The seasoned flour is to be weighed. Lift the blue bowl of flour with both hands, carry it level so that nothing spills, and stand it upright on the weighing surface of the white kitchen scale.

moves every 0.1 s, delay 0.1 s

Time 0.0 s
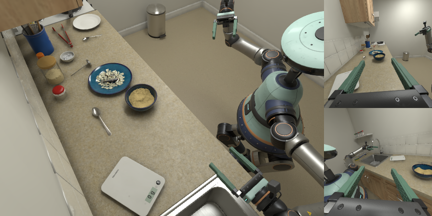C554 R567652462480515403408530524080e606707534 L545662320440507580580498560080e646678291

hold
L498504501
L494511502
L488521503
L481530504500499500500
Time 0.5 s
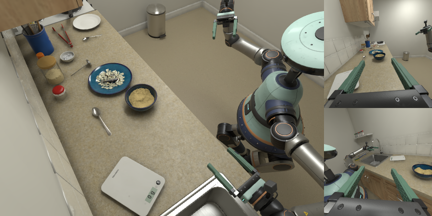C554 R568652462480515403408530524080e606707534 L542666321440507580580498560080e645679290

L473536504500498499500
L467538502499497499500
L461538498499495498500
L458534495499494498460
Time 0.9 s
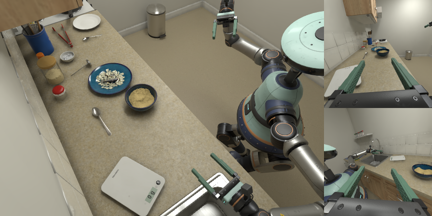C554 R567652462480515403408530524080e606707534 L528682322437508577577497564080e636683287

L455530492499493497460
L453526490498492497460
L450522487498491497460
L450518485498490496460
